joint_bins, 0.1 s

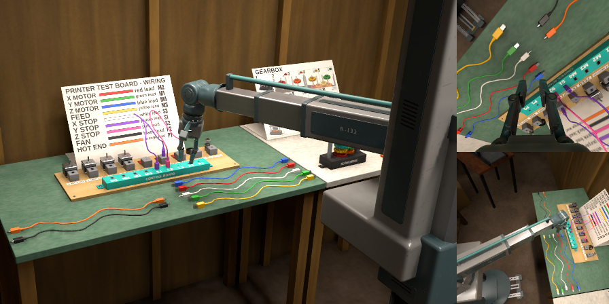R joints -23 86 135 124 2 -79 61, 737 293 927, 11 8 -99, 61 78 13, 24. Torso joints 708. Base. Camera -798 1046 1691, 79 -47 -40, -49 -87 4

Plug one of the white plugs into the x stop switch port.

133 126 130 130 145 124 139 64 128 128 128 128
